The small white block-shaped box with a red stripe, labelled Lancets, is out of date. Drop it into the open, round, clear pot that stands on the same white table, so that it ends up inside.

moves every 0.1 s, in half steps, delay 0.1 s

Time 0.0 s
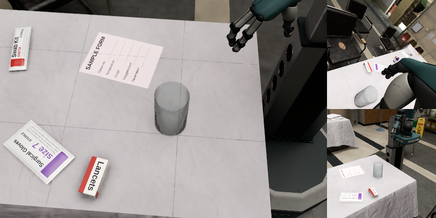C560 R556633374500600499404500471096t515488623i521606624m504606625e662553411

hold
R493504498
R482512495497504500500
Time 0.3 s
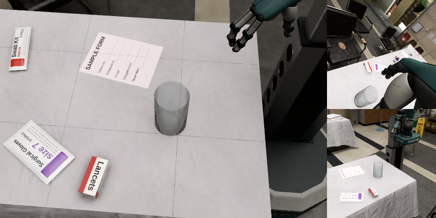C560 R555634374500600499404500471096t515488623i521606624m504606625e662553411

R461528491494508500500
R437544486492512500500
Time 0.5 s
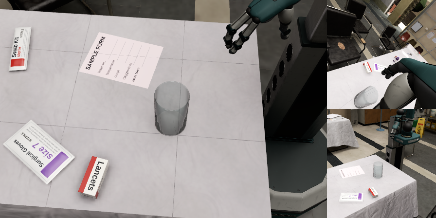C560 R552636373500600497403500474096t515488623i521606624m504606625e657552410

R414562480490514501500
R399572475487516501500
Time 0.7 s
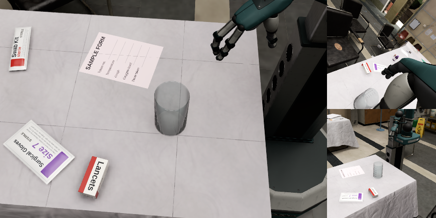C560 R543642371500600494402499479096t515488623i521606624m504606625e646551406

R393578472487518501500
R392580473486518502500
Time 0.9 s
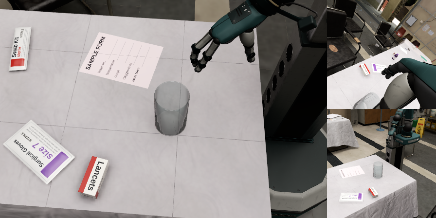C560 R532650368500599490401499485096t515488623i521606624m504606625e632552402

R393582475486518502500
R393584475486518502500
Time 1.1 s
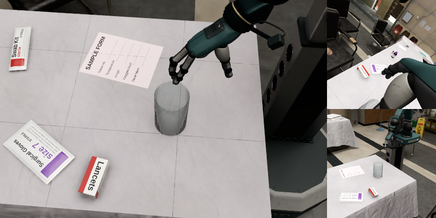C560 R521658365499599485400498491096t515488623i521606624m504606625e619556399

R393584475486518502500
R395584473484518504500
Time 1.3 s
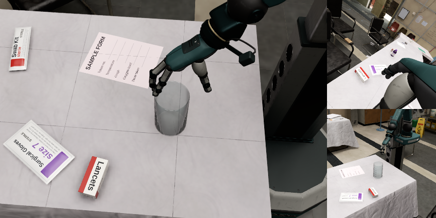C560 R510667362499598480400498498096t515488623i521606624m504606625e606562395

R396586475484518504500
R397588476486518502500
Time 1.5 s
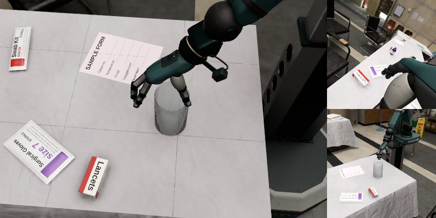C560 R500676359497597475400498504096t515488623i521606624m504606625e595570392

R399590478486516502500
R401592478486516502500
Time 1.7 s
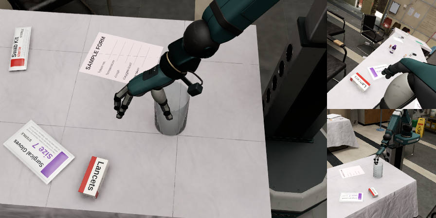C560 R489685356496596471401498510096t515488623i521606624m504606625e585579390

R404594478486516502500
R406596479486514502500
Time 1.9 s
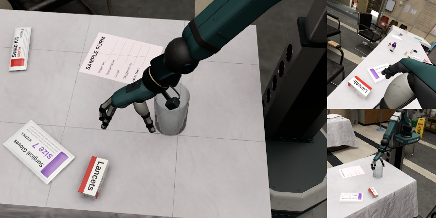C560 R479695353494594467401499515096t515488623i521606624m504606625e577591388

R410600481487514504500
R416604481487512504500
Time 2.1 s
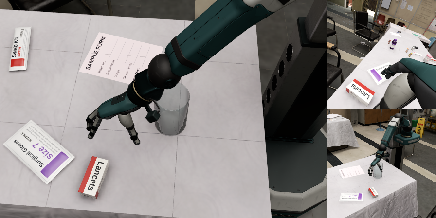C560 R470705351492593463402500520096t515488623i521606624m504606625e570604386

R431596486489510503500
R448584489491508503500
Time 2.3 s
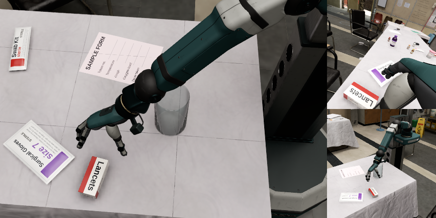C560 R462715349491591460403500524096t515488623i521606624m504606625e566618385

R466562494494506503500
R480542497
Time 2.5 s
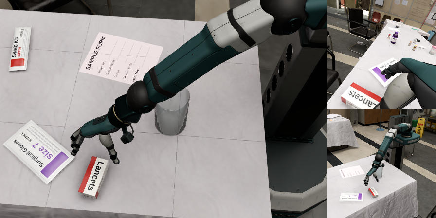C560 R459723348490590458403501526096t515488623i521606624m504606625e564628384

R489520500497502503500
R496508501
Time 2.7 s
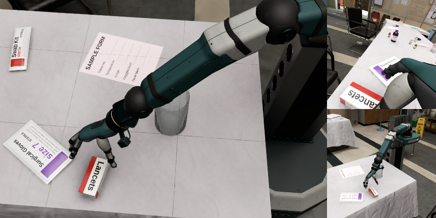C560 R457725347489590458404501526096t515488623i521606624m504606625e564632384

hold
hold
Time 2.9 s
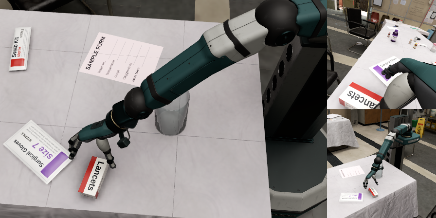C560 R457725347488590457404500527096t515488623i521606624m504606625e564633384

R500500500t500501500i500499500m500499500
R500510503t500512501i500488501m500488500
R500522503t500511501i500487501
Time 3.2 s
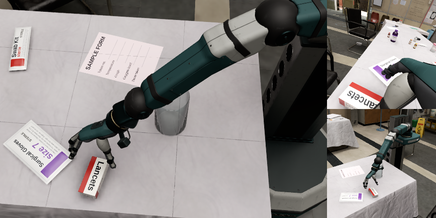C560 R457726347488590457404500527096t515489623i521604625m504606625e564633385

R503538503501500499500t500515501i500487501m500488500
R501548501t500513500i500488500m500488500
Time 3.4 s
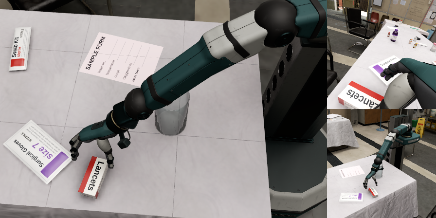C560 R457728348488590458404500527081t515498624i521594625m504596625e564636385

R501548501t500513500i500489500m500488500
R501542501t500512500i500490500m500488500
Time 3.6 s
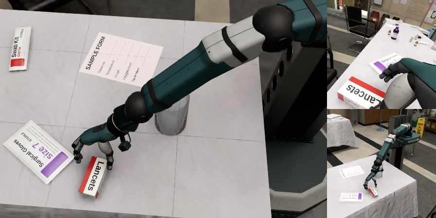C560 R457734348489590458404501527067t515506624i521587626m504589625e564642385

R500530500t500512500i500489500m500488500
R500518500t500510500i500488500m500488500
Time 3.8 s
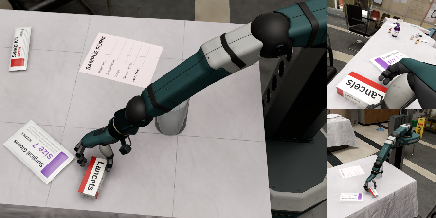C560 R457738348489590458404501527053t515513624i521581626m504582625e564646385

R500508500t500509500i500488500m500488500
Rt500505499i500496499m500499499
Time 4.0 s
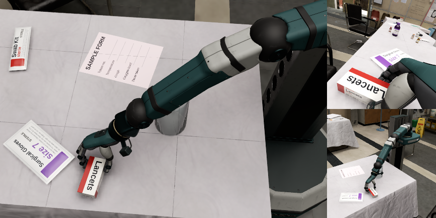C560 R457739348489590458404500527046t515515625i521576626m504577626e564647385

Rt501521496i499488497m500496498
Rt503536489i499480494m500491496
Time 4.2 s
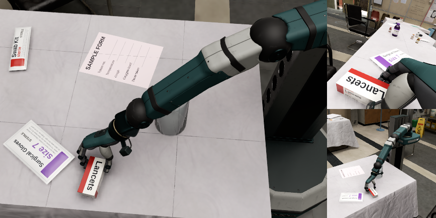C560 R457739348489590458404500527045t516516625i521575626m504577625e564647385

Rt503538488i499476493m500488496
Rt503539487i499473492m500485496
hold
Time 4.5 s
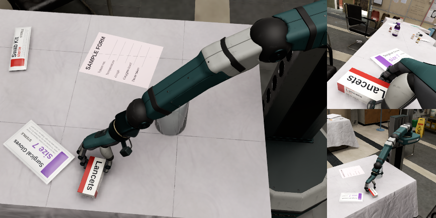C560 R457739348489590458404500527042t515518624i521575625m504576625e564647385

hold
R501490501
R501474501501498501500
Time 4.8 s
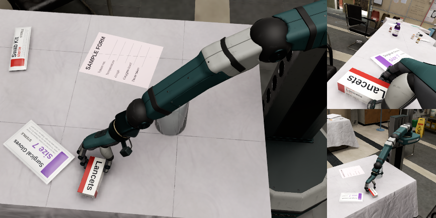C560 R458739348489590458404500527042t515518624i520575625m504576625e564646385

R504442504507494504500
R514414509511488506500
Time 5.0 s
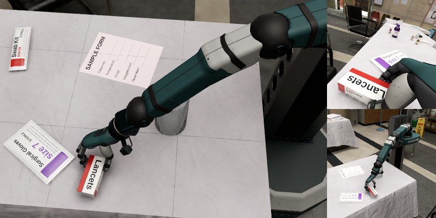C560 R458734348488591459403499525042t515518624i520575625m504576625e564639385

R524392513520478512500
R535388519528470518500
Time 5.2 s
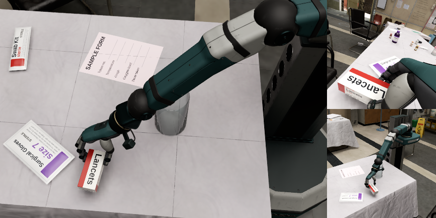C560 R460723350487592464402493518042t515518624i520575625m504576625e564626385

R541396522533466521500
R545408524536466521500
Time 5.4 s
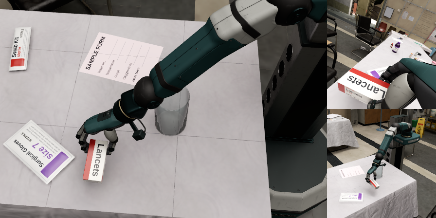C560 R464712353483595473401484505042t515518624i520575625m504576625e567612386

R548420524538466519500
R549430525539466521500
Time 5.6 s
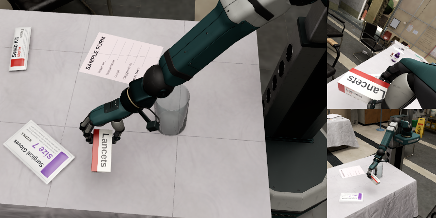C560 R468704356478596483403477491042t515518624i520575625m504576625e571602387

R550438527539468521500
R552442528539468521500
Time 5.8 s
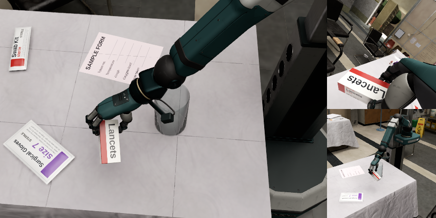C560 R473697359472596494407471476042t515518624i520575625m504576625e575593389

R553448530541470522500
R554452531541470522500
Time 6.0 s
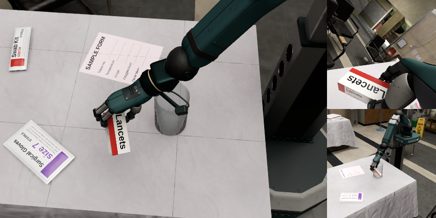C560 R478691363464593504413468462042t515518624i520575625m504576625e579586390

R556458532541472522500
R557460534542474521500
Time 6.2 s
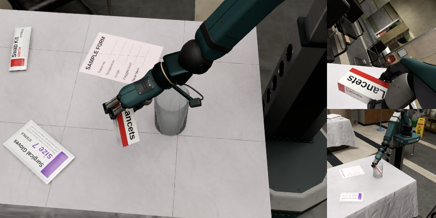C560 R484687366456589513420468449042t515518624i520575625m504576625e584581391

R559466535543474522500
R560468537543476522500
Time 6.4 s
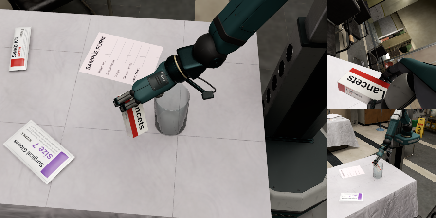C560 R490683370447582521428470437042t515518624i520575625m504576625e588576392

R561474541543478522500
R563478543546480522500
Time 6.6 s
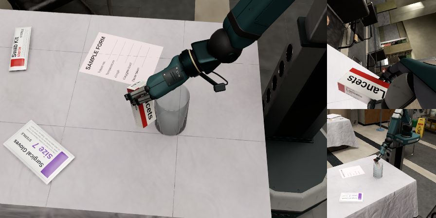C560 R496679374438573529436475428042t515518624i520575625m504576625e592572394

R567484544546480522500
R567488544545484521500
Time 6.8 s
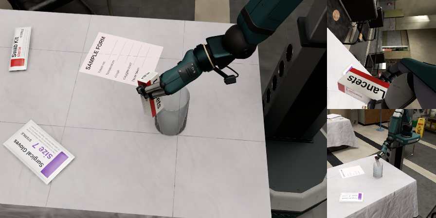C560 R502677379430563535443482420042t515518624i520575625m504576625e595569395

R558496541538488519500t502538487
R549504537531492515500
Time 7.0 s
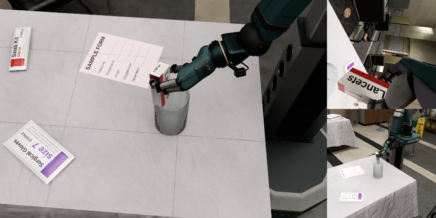C560 R509676383424552540449490415042t515518624i520575625m504576625e597568396

R533510526522494509500
R519512517513498505500
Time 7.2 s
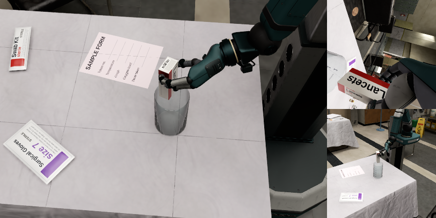C560 R512677386421545542451495413042t515518624i520575625m504576625e597568396

R510508510
R503504506501500501500
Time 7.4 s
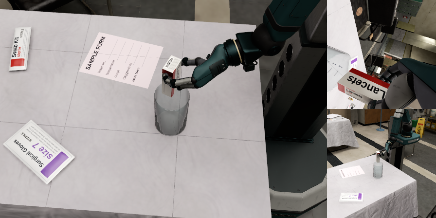C560 R514678387421544543451497413042t515518624i520575625m504576625e596568396

hold
hold
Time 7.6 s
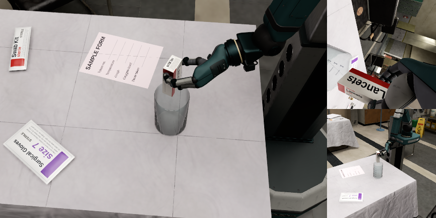C560 R514678387421543543451497413042t515518624i520575625m504576625e596569396

R502508496
R504520490499498499500
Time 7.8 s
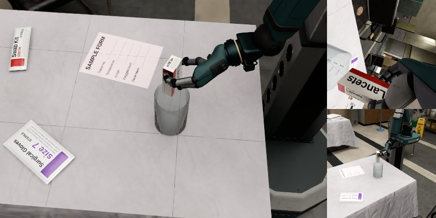C560 R514678387421543543451497413042t515518624i520575625m504576625e595569396

R503538489
R502550493
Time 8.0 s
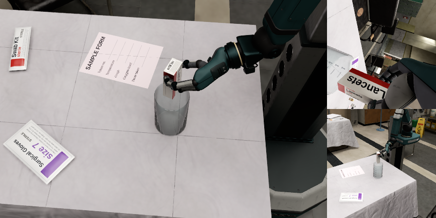C560 R514682386421544542452496412042t515518624i520575625m504576625e593571395

R502556496
R500556497
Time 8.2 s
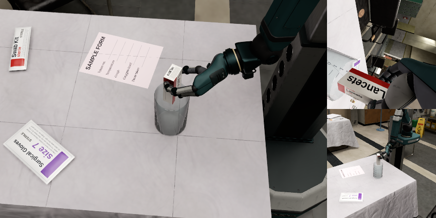C560 R514688385421544542452497412042t515518624i520575625m504576625e588576394

R500550497
R501544499500500500500
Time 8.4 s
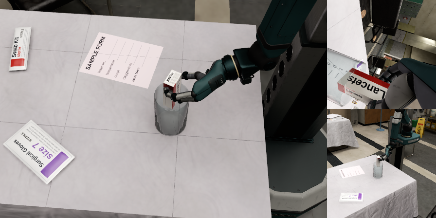C560 R514693385421544542452496412042t515518624i520575625m504576625e584580393

R501532499
R501520499
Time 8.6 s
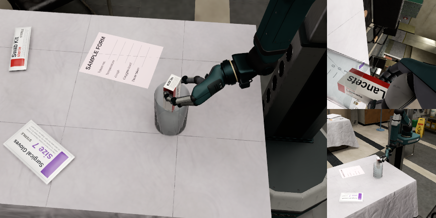C560 R514697385421544542452496412042t515518624i520575625m504576625e581583392

hold
hold
